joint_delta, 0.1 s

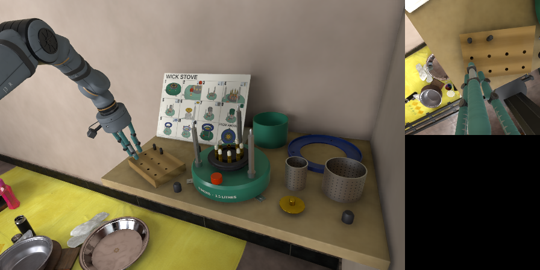R joints -35 15 62 75 -24 38 7, 683 232 60, 23 -6 -97, 24 -96 12, 28. Torso joints 812. Base. Camera 119 -401 523, 77 45 -46, 45 -89 -11

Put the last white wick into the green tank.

R499501499502500498501480 B500500500
